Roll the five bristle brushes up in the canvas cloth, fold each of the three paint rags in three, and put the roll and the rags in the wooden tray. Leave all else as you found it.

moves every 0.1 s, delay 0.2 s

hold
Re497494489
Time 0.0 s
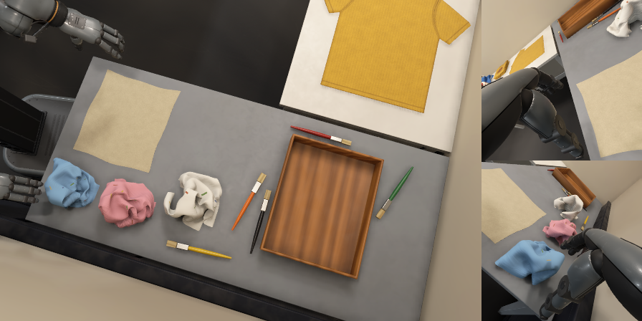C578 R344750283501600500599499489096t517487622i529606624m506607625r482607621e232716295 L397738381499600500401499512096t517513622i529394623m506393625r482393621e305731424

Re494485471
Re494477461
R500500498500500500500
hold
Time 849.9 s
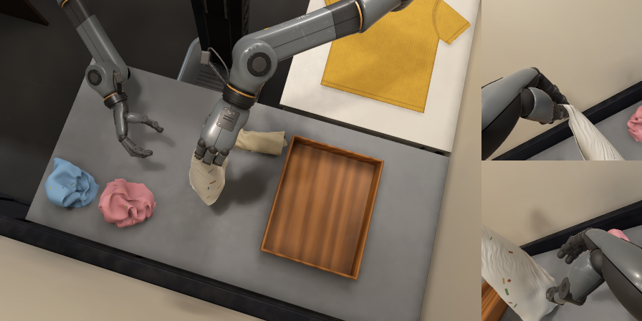C578 R440743314585540466463500407056t517510623i527583625m506583625r484583621e373709433 L483684292470591471526537589000t517455624i524445626m506453624r487453621e581657376

hold
hold
R500499501 L499499500500499500500
R500499502 L499499500501498500500
R499498503500501500500 L498498500502497499500
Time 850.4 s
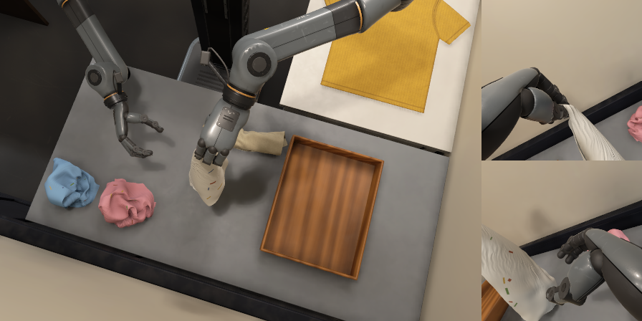C578 R440743314585540466463500407056t517510623i527583625m506583625r484583621e373709433 L483684292470591471526537589000t517455624i524445626m506453624r487453621e581657376

R498497504500502500500 L497497500502495499500
R498496506500503499500 L496496500502494499500
R498495507500504499500 L496496499503493499500
R499494508499504499500 L496496499504491499500
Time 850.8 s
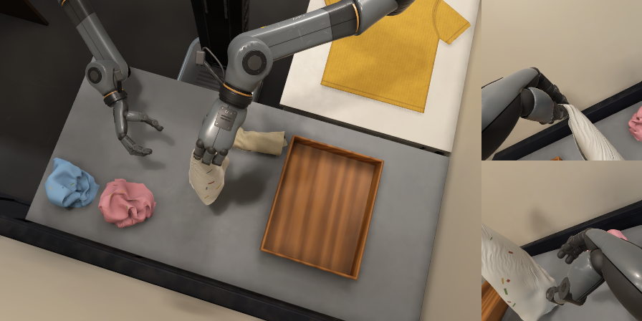C578 R440742316584540465462500408056t517510623i527583625m506583625r484583621e373709435 L482683292472592471522535591000t517455624i524445626m506453624r487453621e580658373

R498494508499505499500 L496495499504490499500
R498494508499505499500 L495494500505490499500
R498494508499505499500 L494494500505490499500
R498494509500505499500e504503513 L494495499505490499500
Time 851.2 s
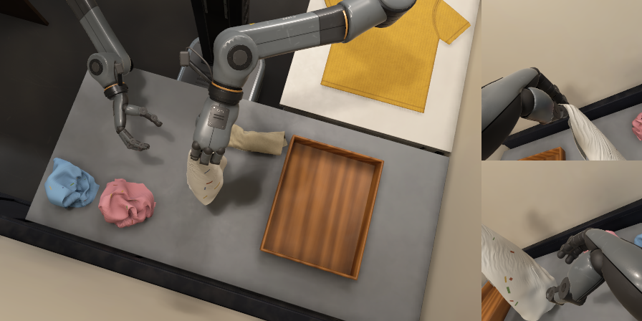C578 R439739319582539459455500410056t517510623i527583625m506583625r484583621e374711441 L480681292476593473510530595000t517455624i524445626m506453624r487453621e575661368

R498494509500504499500e503502512 L495494498504490499500
R498494508499504499500e506503513 L495494499504490499500
R498494508499505499500e508504514 L495495499504490499500
R498494508499505499500 L495495499505490498500
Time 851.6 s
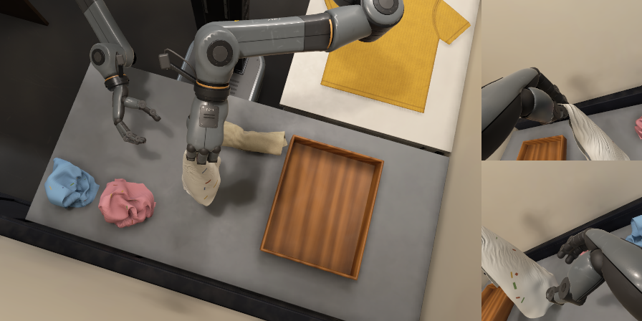C578 R437737322580538453449500414056t517510623i527583625m506583625r484583621e376713447 L478679291481596477496523597000t517455624i524445626m506453624r487453621e568663360

R498494508499504499500 L495494499505490498500
R498494508499504499500 L495495499504489499500
R499494508500505499500 L495495499504489500500
R499495507500505499500 L495496500504490500500
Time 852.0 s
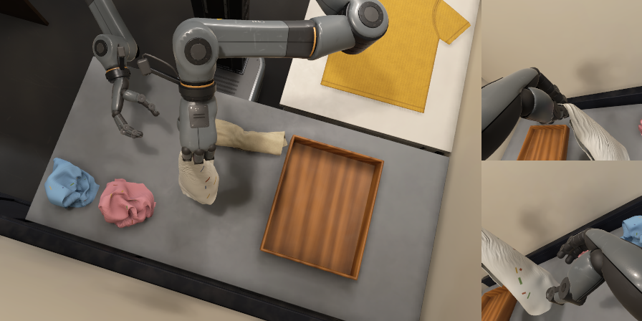C578 R436734325577536447443500418056t517510623i527583625m506583625r484583621e380714453 L476677291487597482482516597000t517455624i524445626m506453624r487453621e560663354

R500495506499504499500 L495497500504491501500
R500496505499503500500 L495497500504490502500e487497492
R501496504500503500500 L495497500504490502500e488491492
R501496503500503500500 L494498501504490502500e491488493
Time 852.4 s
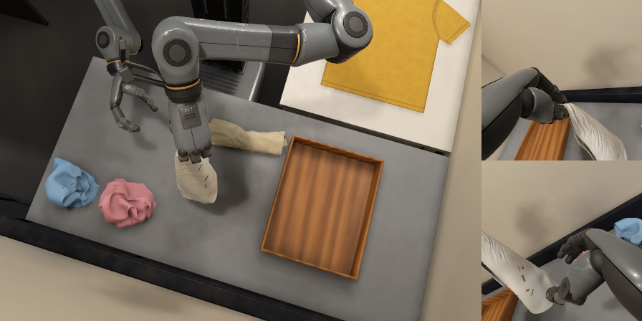C578 R435732328573534441437500422056t517510623i527583625m506583625r484583621e384716459 L474676291489598486467510594000t517455624i524445626m506454624r487453621e552663349

R501497503500503499500 L495499501503490503500e492488494
R502497503500503499500 L495499501503490504500e494486495
R502496503500503500500 L496499501504490504500e493486495
R502496502500503500500 L496499501504490503500e492487495
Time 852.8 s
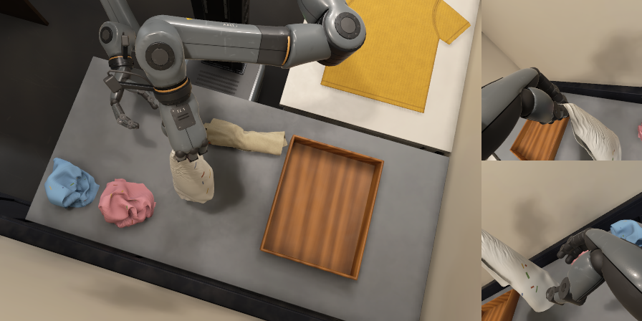C578 R435730330571534438434500425056t517510623i527583625m506583625r484583621e387717461 L471675291487599489452503588000t517454623i524445626m506454624r487453621e548659346

R502497502500503500500 L495499501503490503500e494485496
R502497503500503500500 L494498501503490504500e493486496
R502496503500503500500 L495498501504490504500e494487497
R502496503500503500500 L495499501504490503500e493487497
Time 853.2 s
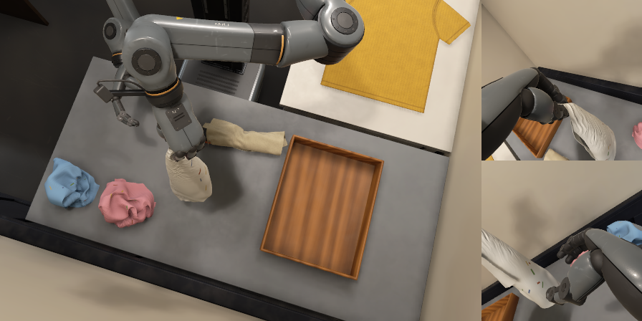C578 R436728331567534435430500428056t517510623i527583625m506583625r484583621e390718463 L469674292483598492439496579000t517454623i524445626m506454624r487453621e545652344

R502497503500502500500 L495499501503490503500e494486496
R501497502500502500500 L495499501503490503500e494485498
R501497502500503500500 L495499501504490504500e493487498
R502497503500503500500e506501503 L495499501504490504500e494487499
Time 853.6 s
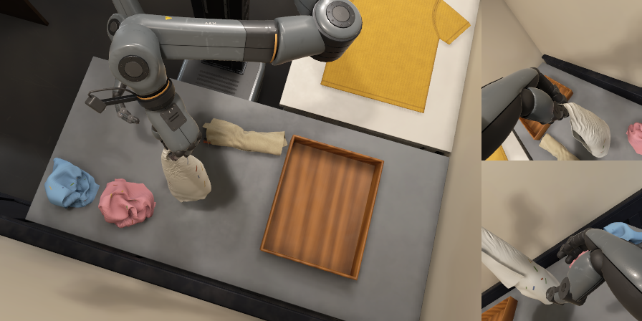C578 R437727332565534432427500431056t517510623i527583625m506583625r484583621e393718465 L466674292479598495428488569000t517454623i524445626m506454624r487453621e542647342

R502497503500503500500e505502502 L496499501503490503500e494486499
R502497503500503500500 L496498501503491503500e493486499
R502496502500503500500 L495498502504491504500e495485500
R501496502500503500500 L495499502504490504500e494486500
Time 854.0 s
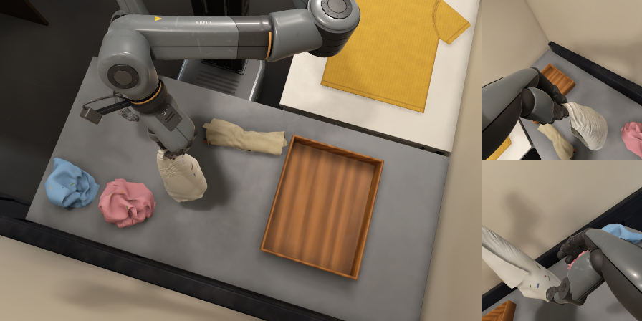C578 R437726333561534429424500435056t517510623i527583625m506583625r484583621e396718466 L464674293475597496419481556000t517454623i524445626m506455624r487453621e539641341

R501497503500503500500 L495499501503490503500e493487500
R502497503500503500500 L494499501503490503500e493488500
R502496502500503500500 L495499501504490504500e495487501
R502496502499503500500 L495499502504490504500e494486501
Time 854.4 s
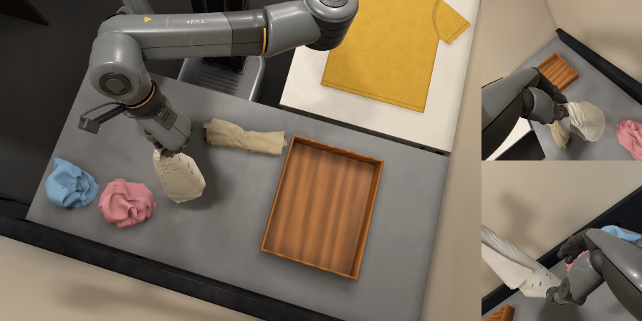C578 R438724334559534427422500438056t517510623i527583625m506583625r484583621e399719467 L462673293470596497414475544000t517454623i524445626m506455624r487453621e537634341

R502497503 L495499502503490503500e493487501
R501497503500502500500 L496499502503491503500e494490501
R501497502500503500500 L496499501503492503500e496493501
R501498501 L496499500502494502500e496494501
